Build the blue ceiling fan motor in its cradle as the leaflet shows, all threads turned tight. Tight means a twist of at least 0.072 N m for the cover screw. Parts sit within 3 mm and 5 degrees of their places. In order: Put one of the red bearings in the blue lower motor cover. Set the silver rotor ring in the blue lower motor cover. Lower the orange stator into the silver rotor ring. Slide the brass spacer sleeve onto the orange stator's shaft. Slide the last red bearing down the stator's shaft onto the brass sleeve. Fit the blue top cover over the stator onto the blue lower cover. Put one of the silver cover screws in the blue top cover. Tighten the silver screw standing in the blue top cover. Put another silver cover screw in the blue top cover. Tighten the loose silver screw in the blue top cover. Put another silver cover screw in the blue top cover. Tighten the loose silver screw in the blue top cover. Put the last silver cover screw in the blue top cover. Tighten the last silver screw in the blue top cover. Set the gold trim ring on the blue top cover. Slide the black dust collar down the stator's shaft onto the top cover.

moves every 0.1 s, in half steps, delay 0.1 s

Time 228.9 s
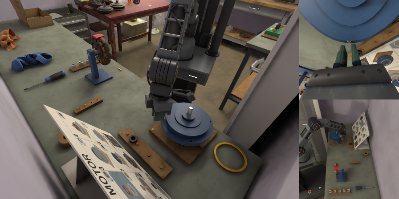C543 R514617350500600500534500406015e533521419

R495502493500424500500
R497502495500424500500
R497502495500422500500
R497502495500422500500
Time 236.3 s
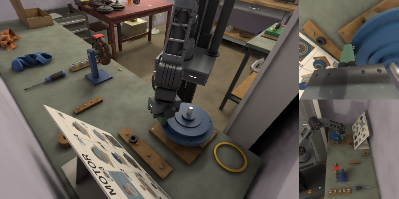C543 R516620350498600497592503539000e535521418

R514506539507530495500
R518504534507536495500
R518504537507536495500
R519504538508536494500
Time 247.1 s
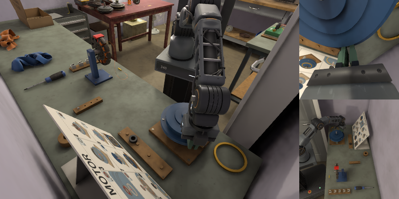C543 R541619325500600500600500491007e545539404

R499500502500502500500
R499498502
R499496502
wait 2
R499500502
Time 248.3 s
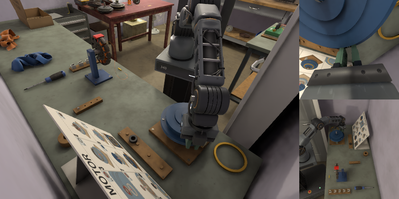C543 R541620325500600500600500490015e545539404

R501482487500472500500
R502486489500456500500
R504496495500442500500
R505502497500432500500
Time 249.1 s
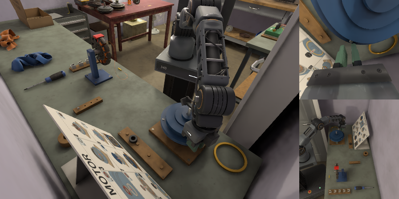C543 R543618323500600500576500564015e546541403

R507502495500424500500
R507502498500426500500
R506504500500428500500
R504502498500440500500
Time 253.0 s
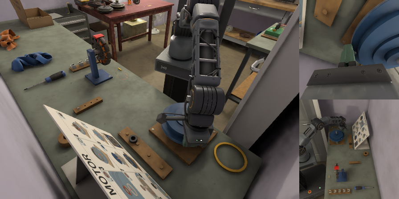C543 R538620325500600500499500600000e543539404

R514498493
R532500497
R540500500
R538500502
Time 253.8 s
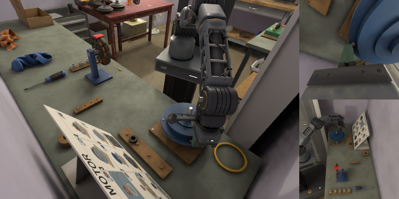C543 R546620325500600499499501600000e547538405

R466500508
R465500509
R469500510
R471500512
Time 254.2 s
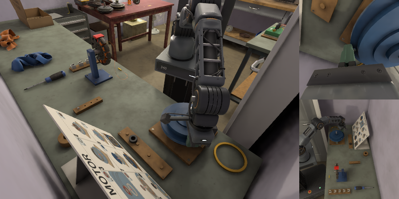C543 R540620325500600499499501600000e545538405

R478500513
hold
R495500512504500501500
hold
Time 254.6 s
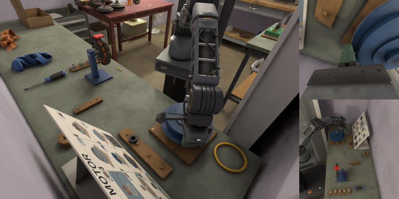C543 R538620325500600498500502600000e544538405

hold
hold
R500498500503482500500
R505498491503468500500
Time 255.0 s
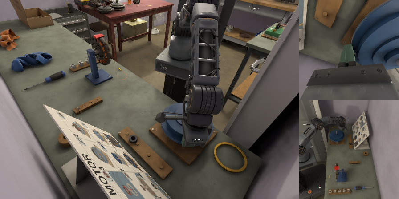C543 R538620325500600499496501600000e544538405

R519496493503462500500
R536498502503462500500
R543500511502462501500
R538502515500464500500
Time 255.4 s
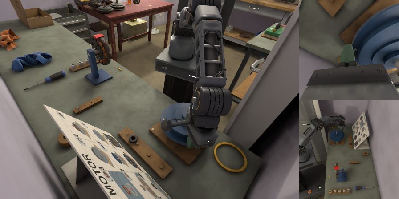C543 R546620326500600500465500594000e547539404

R520502517500478500500
R500500516500492500500
R489500509
R483502507
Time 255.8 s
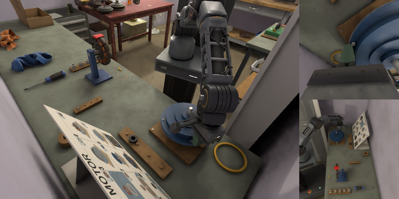C543 R547620328500600500458500591000e548536406

R476502509
R471502512
R465502512
R458502508504506501500
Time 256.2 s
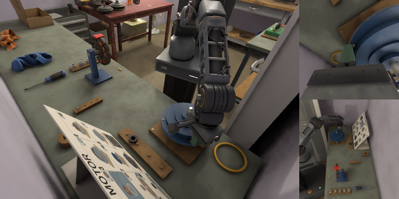C543 R546620327501600498457502590000e547536406

R451502507503520503500
R447504506503534505500
R448504510506540505500
R454504518506540505500
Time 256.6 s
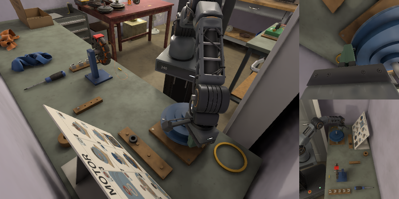C543 R543620326502600498479503598000e545537405

R453504520506538505500
R453504526506536505500
R458504527508524507500
hold
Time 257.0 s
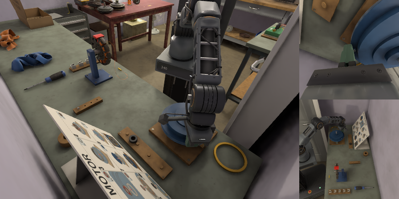C543 R541620325503600496499504600000e544536406

hold
hold
R488502511508482507500
R503500497508466507500
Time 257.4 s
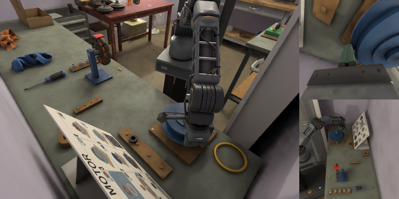C543 R540620325502600498493502600000e544537405

R512498495506460505500
R521498500505460504500
R534500506502460501500
R542502513502464501500
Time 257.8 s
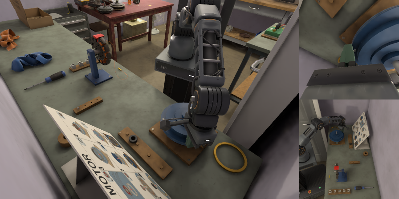C543 R545620326500600500465500594000e546539404

R526502515500478500500
R505500515500492500500
R489502509
R483502507
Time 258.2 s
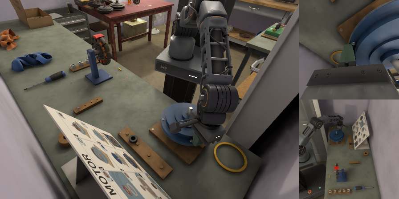C543 R547620328500600500458500591000e548536406

R476502509
R467504511
R458504508
R449504503503506503500
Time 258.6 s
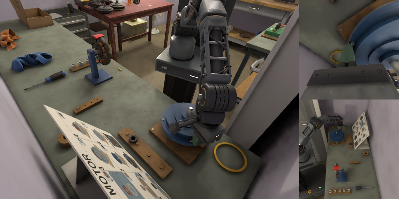C543 R547620328502600499457502590000e547535406

R445504502503520505500
R439504502503534505500
R440504511503542505500
R446504516505542507500
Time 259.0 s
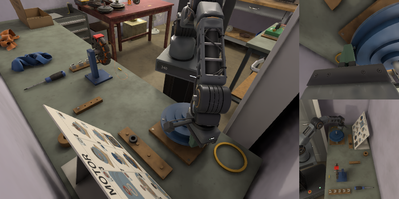C543 R543620326503600498475503597000e545537405

R449504522506540508500
R449504524508538507500
R458504527508524507500
hold
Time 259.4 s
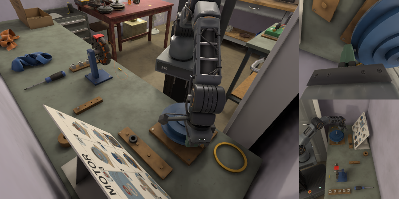C543 R540620325503600497499503600000e544536406

hold
hold
R472506526508508507500
R472506529509518505500
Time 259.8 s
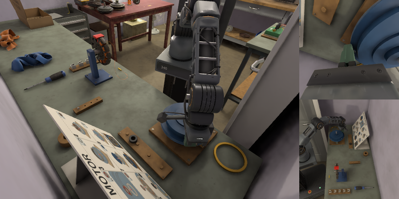C543 R540620326502600496503504600000e544536406

R474506530509520505500
R475506529509520505500
R475506529509520505500
R476506530509518505500
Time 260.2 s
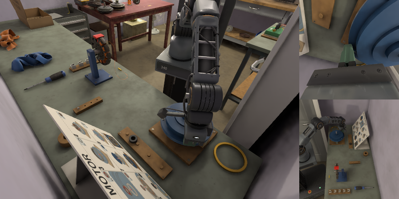C543 R539620326502600495521504598000e544535406

hold
R481506531510502504500
hold
hold
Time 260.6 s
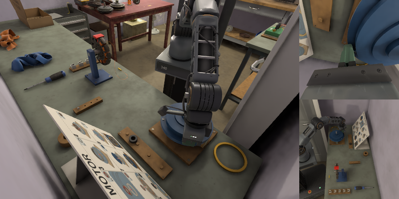C543 R539620326502600495525504597000e544535407

R493504517
R500502506
R503500497
R501494493
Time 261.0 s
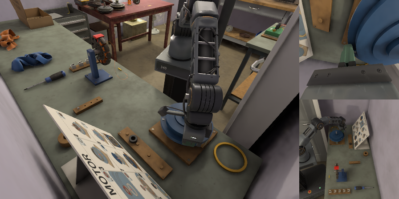C543 R539620326501600499525501597000e544538405

R498474496503498503500
R489452504502496501518
R460446521502494501500
R429456539500492500500
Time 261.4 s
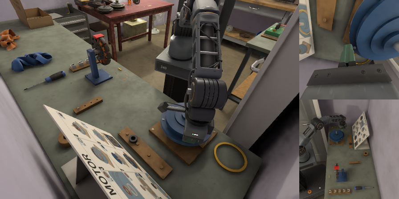C543 R535612327500600500522500598000e543534407

R407476548500490500500
R401496552501490498500
R398510552501490498500
R400516553502490501500
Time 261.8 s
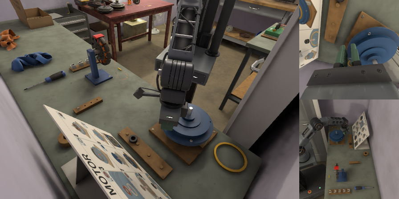C543 R515610338501600500514500599018e534527414

R400516553500490503500
R401518552500490500500
R401518552500490500500
R401518552500490500500
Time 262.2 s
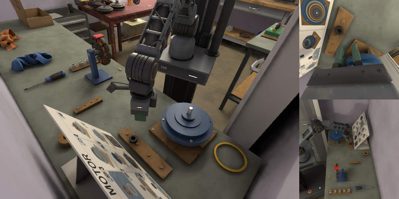C543 R490614351500600500506500600018e524525418

R404516551500490500500
R401516552500490500500
R401518552502490501500
R401518552502490501500
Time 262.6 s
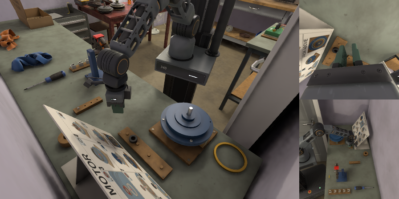C543 R469618362500600500498500600018e514528422

R404522551500490500500
R405524550499490502500
R411530547499492502500
R422536540500492500500
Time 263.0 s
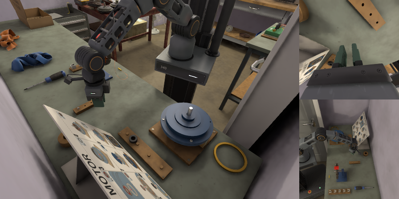C543 R449624372500600500491500600018e503533426

R446542527
R471540515502498501500
R490524505
hold
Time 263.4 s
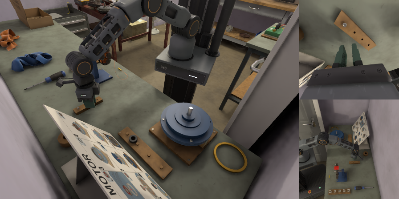C543 R444630375500600500489500599018e498540426

R500500500
hold
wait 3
R480506498
R460510497
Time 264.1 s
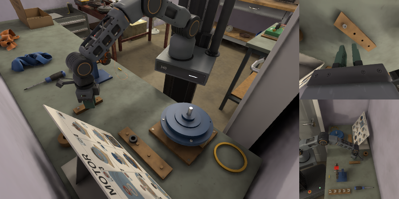C543 R443630375500600500489500599018e497541426

R453512496
R460512497
R473514497
R486516498
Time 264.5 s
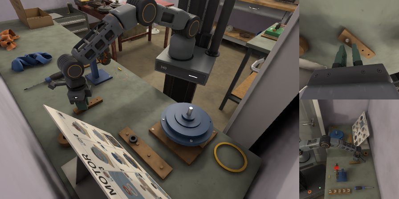C543 R434633374500600501489499599018e493551425

hold
hold
hold
R500500500
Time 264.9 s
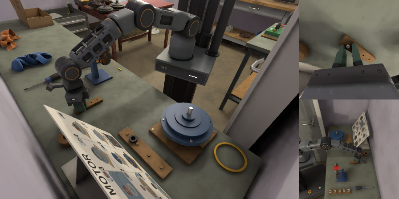C543 R433635374500600500489500599018e492552425

R500500500497500500482
hold
R500500500500500500500
hold
